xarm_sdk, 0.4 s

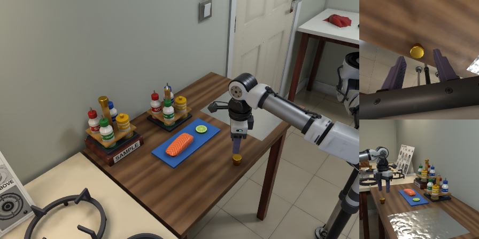R 500 353 88, 2 1 -100, 51 -86 0, 49. Base. Camera 207 989 735, 50 -61 -62, -79 -61 -5
arm.set_servo_cartesian([500.2, 353.3, 88.2, 179.8, -1.3, 30.4])
arm.set_gripper_position(377)
base.move(0.0, 0.0, 0.0)

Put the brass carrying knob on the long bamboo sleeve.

arm.set_servo_cartesian([486.3, 355.4, 83.7, 180.2, 0.0, 30.4])
base.move(-0.1, 0.3, 0.0)
